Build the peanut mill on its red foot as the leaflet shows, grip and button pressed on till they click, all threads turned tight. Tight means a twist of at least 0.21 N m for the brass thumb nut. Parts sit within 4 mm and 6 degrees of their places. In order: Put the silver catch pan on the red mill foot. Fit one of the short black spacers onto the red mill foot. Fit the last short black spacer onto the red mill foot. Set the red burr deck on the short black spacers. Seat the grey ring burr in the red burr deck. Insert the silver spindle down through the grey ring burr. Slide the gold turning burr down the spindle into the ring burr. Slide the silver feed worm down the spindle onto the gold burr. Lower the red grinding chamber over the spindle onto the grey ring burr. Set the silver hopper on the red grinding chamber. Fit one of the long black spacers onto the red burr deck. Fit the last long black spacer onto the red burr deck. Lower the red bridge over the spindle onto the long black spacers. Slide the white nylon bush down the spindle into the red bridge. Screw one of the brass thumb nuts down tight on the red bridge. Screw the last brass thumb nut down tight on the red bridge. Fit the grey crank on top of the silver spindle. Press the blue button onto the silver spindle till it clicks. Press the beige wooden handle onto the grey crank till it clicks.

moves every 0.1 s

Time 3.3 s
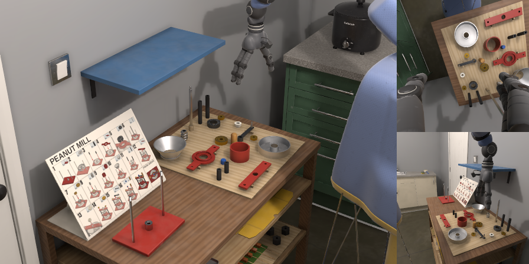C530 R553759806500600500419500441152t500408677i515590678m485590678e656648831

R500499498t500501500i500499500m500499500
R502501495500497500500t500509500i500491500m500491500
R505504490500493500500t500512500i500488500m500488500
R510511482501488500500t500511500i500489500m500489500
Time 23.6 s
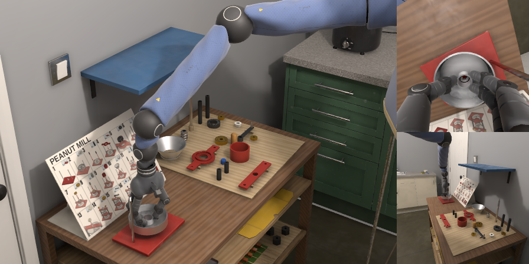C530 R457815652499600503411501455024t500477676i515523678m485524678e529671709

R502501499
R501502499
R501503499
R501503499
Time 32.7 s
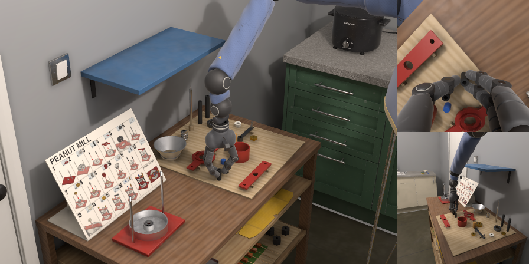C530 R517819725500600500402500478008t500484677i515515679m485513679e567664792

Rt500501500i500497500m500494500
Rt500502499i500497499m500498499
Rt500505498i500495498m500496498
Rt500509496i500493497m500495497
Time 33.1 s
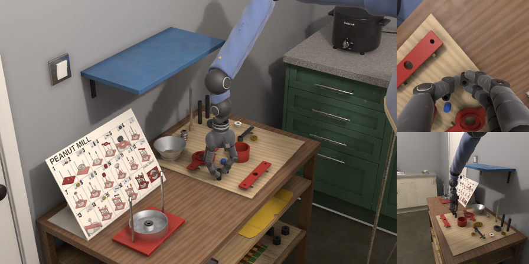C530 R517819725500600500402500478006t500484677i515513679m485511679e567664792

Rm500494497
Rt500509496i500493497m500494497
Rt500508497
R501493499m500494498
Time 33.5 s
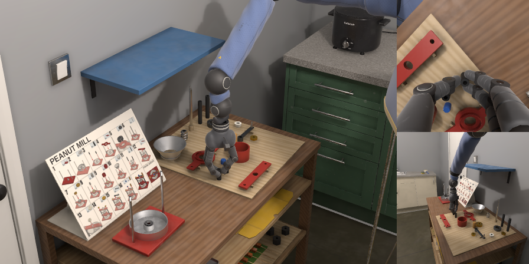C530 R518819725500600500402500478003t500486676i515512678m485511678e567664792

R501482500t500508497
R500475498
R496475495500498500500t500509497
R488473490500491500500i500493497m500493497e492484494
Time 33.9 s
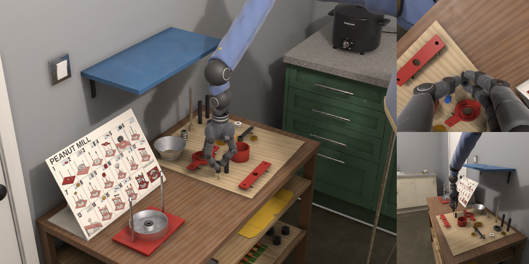C530 R516810724500600500403500475003t500486676i515512678m485511678e568660794

R479468483501482500500e484478486
R471463477501476501500e478476481
R467460474502472501500e478475477
R465460473502470501500e476474472
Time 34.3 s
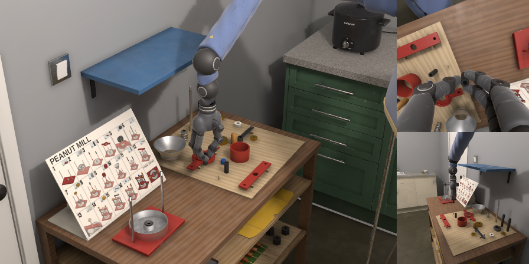C530 R503794714498600501420499441003t500486677i515512678m485511678e560649786

R464461470502469501500e476473470
R465463468502470501500e476475467
R464465467502471501500e477478466
R463468464501471501500e476479461
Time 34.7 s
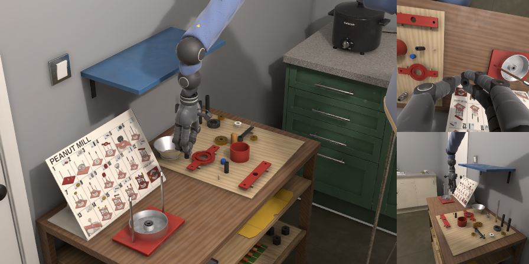C530 R486778700496600502455500411003t500486677i515512678m485510678e550637772

R463472462501471500500e477480459
R464475459501471500500e477486456
R464478457501472499500e477487451
R467483457500474498500e477491447
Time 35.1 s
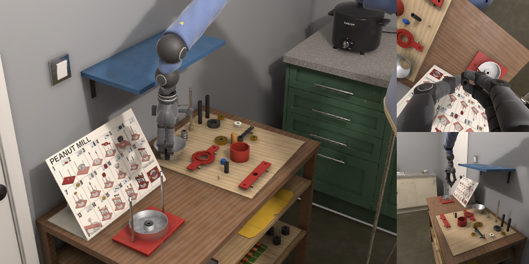C530 R470769682497600501497501400003t500486677i515512678m485510678e540629752

R470487459500476498500
R477493466500482499500
R485499476500490499500
R492501486500495500500
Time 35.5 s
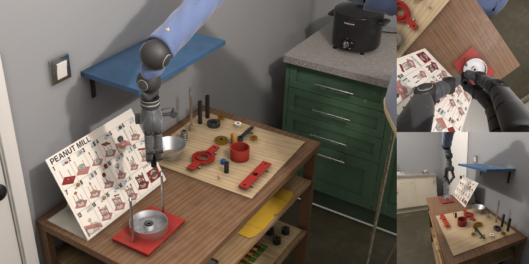C530 R461767669500600500520500402003t500486677i515512678m485510678e534628733

hold
hold
R502498499
hold
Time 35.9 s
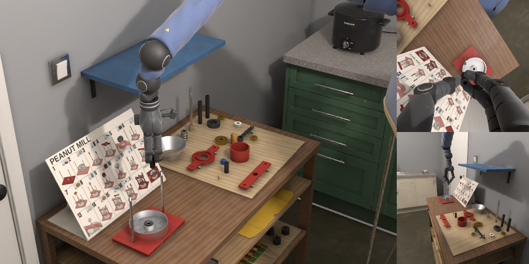C530 R460767669499600500521500402003t500486677i515512678m485510678e533628732

R501499498500500500500
R502499499
R509501501
R516503503500500499500
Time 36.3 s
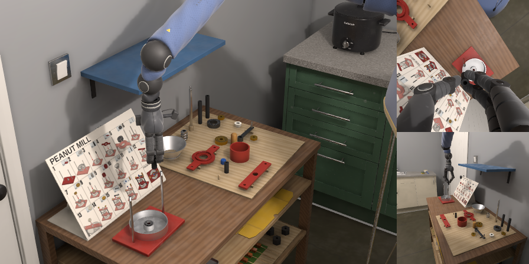C530 R463768669500600500521500402003t500486677i515512678m485510678e534628733

R517503503
R514502502
R509501500
R504500499e499502498
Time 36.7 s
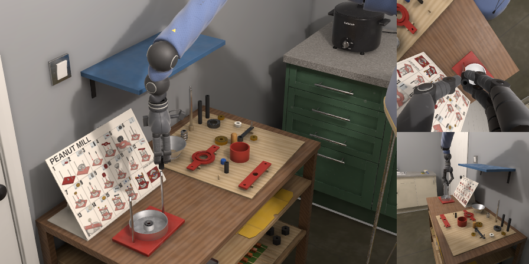C530 R467769670500600500521500402003t500486677i515512678m485510678e535628737

Re499500497
hold
hold
R501500499
R500502499
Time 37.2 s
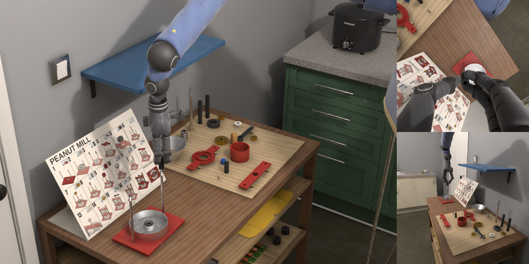C530 R467769670501600500521500402003t500486677i515512678m485510678e535628736

R500502499
R501502499
R501502499
R501502499
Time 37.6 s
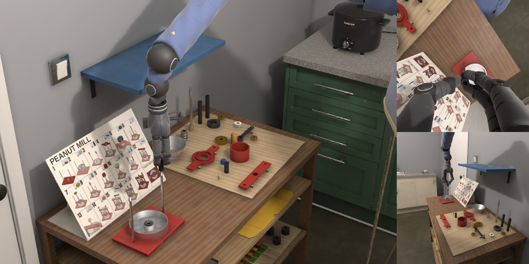C530 R467771670501600500521500402003t500486677i515512678m485510678e534629736

R502502499
R502502499
R501498499
hold
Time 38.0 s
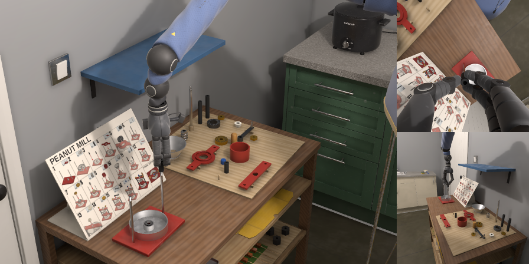C530 R467772670501600500521500402002t500486677i515512678m485510678e534630736

hold
hold
hold
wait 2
R502500498
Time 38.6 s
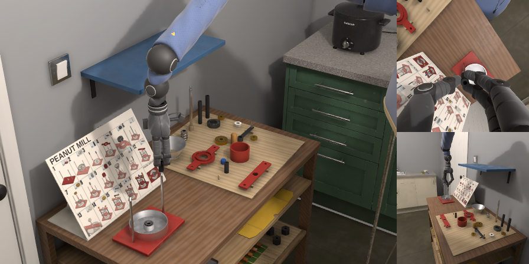C530 R467772670501600500521500402003t500486677i515512678m485510678e534630736

R502503498
hold
R501501499
hold
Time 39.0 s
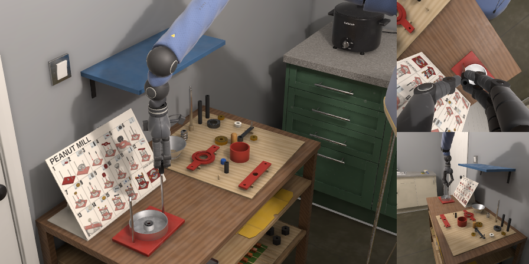C530 R467773670501600500521500402003t500486677i515512678m485510678e534631736

hold
R501500499
R501511499499500502500
R502523499499500504500
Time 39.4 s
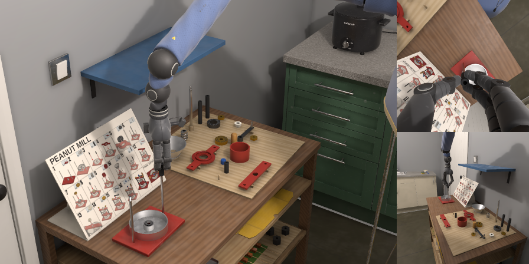C530 R467777670499600499521499402003t500486677i515512678m485510678e534632736

R503532500499500508500
R503535500498500512500
R503536500497500514500e507537525
R504536499497500514500e508540525
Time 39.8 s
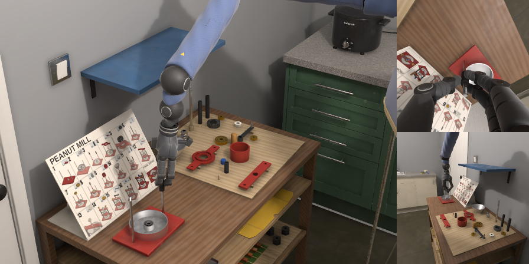C530 R468793670483598496521500402002t500486677i515512678m485511678e536644744

R504537500497500513500
R503537499497500512500
R502535499498500508500
R501532499499500504500e506541506
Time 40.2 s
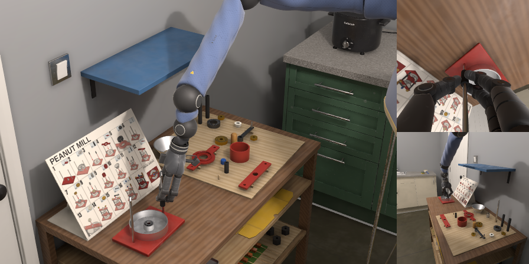C530 R468809670470595493521499402003t500486677i515512677m485511678e538658749

R500527499e506537505
R500521500
R500511499
hold
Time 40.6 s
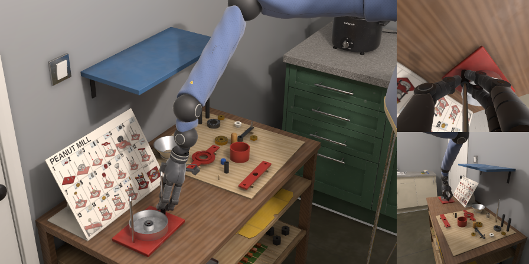C530 R468816670470595492521499402003t500486677i515512677m485511679e539668750

hold
R500499499m500493497
R500498499t500504497i500497499m500497497
Rt500496499i500504500m500506499
R500496499t500490500i500510501m500511499
R501486499t500490501i500510501m500512500
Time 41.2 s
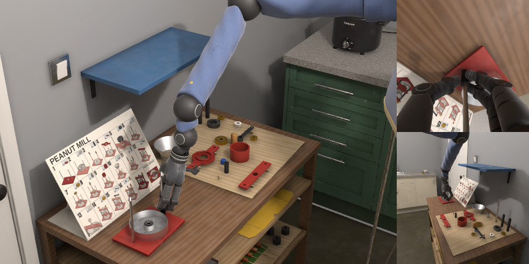C530 R468816670470595493521499402010t500483676i515515677m485515678e539668751

R502475499i500510501m500511500
R501463499501500498500i500504500m500504500e499478503
R500454499502500495500i500501500e496469497
R499448498503500490500i500499500m500499500e493467489
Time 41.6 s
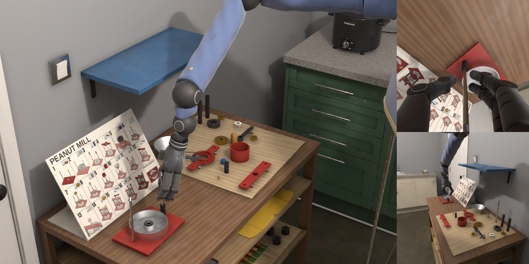C530 R468801670472596493521500402026t500476677i515524678m485524678e539657752

R499448498503500485500e490467482
R498450498503500484500e490469477
R499454498504500485500
R500464499503500488500
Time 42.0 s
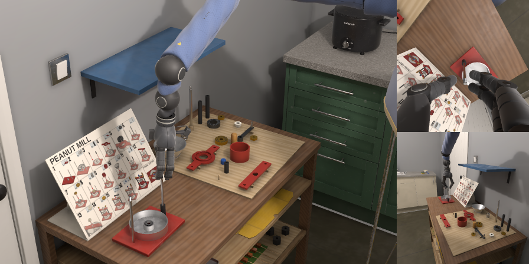C530 R468780670492600498521500402025t500475677i515523678m485523678e536643745

R500475498502500492500
R501487499
R501495498501500498500
hold
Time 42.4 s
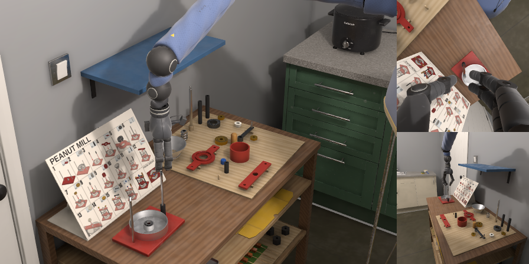C530 R468774670499600499521500402025t500475677i515523678m485523678e535640742

hold
R507496506500499500500t500498499i500502500m500502500
R515493514500498500500
R523495525500497500500t500498500e512492527
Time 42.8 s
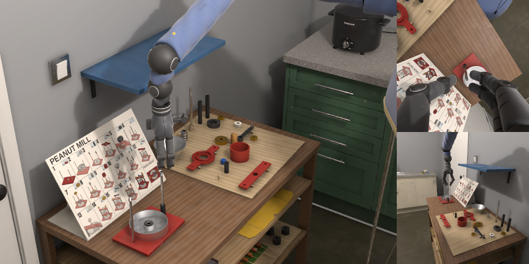C530 R469773672500600500522500402027t500475676i515524678m485524678e537639745

R530499533500496500500e516496535
R536506539500495500500e520501541
R538511541500495500500e522502541
R538516541501496500500
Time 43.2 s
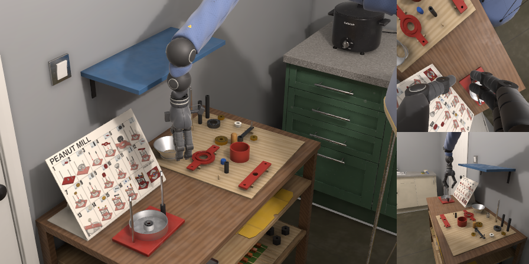C530 R485776690499600500530500404029t500473677i515525678m485525678e545637763

R537517540501496500500
R537520540500496500500
R537523540500496500500e528520539
R536525540500496500500e532527541
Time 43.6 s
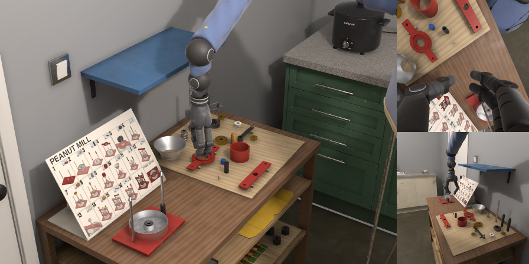C530 R500785709499600500535500406029t500473677i515525678m485525678e557642782

R535526539500496499500
R535527539501496499500
R533527537501496500500
R530526534500496500500
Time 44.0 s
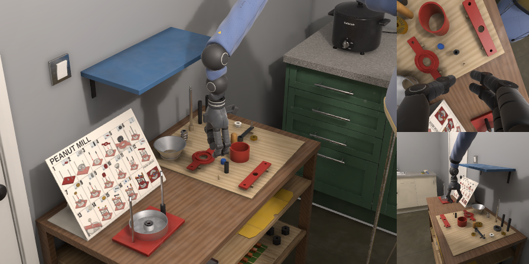C530 R515798726499600500541501409029t500473677i515525678m485525678e570650796

R526523530500496499500e531526526
R518518521500497499500e523523518
R512514514500498500500e512510509
R505506505e504502503
